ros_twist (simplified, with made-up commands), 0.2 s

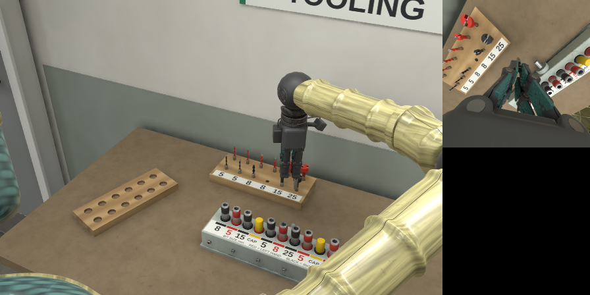R 751 -462 170, 0 0 -100, -100 7 0, 6. Base. Camera -268 -241 942, 83 -4 -56, -5 -100 -2

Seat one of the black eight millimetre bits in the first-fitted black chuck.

twist: {linear: {x: -0.208, y: -0.084, z: 0.045}, angular: {x: -0.02, y: 0.01, z: -0.46}}
gripper: {position: 0.000}
cmd_vel: {linear: {x: 0.000, y: 0.000}, angular: {z: 0.00}}
